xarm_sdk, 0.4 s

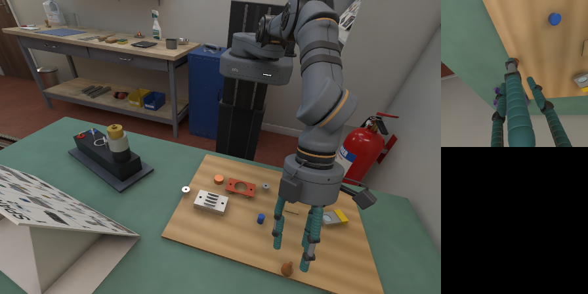R 743 252 86, 29 11 -95, -89 -33 -31, 60. Base. Camera 1008 124 507, -78 -16 -60, -26 96 8
arm.set_servo_cartesian([743.3, 252.0, 86.3, -162.0, 0.0, -69.4])
arm.set_gripper_position(399)
base.move(0.0, 0.0, 0.0)

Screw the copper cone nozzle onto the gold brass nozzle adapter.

arm.set_servo_cartesian([755.5, 251.8, 56.3, -161.5, 0.1, -70.0])
arm.set_gripper_position(266)
base.move(0.0, -0.2, 0.0)
